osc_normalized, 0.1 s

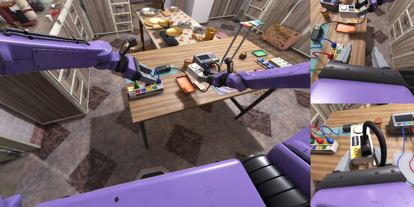R 577 -405 160, 82 26 -51, 30 -95 1, 65. L 508 -67 275, 5 -80 -60, -100 -6 0, 60. Camera 121 -14 612, 57 -11 -82, -19 -98 0

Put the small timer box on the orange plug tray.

[0.029, -0.023, -0.101, 0.007, 0.003, -0.044, -0.16, 0.000, 0.000, 0.000, 0.000, 0.000, 0.000, -0.29]
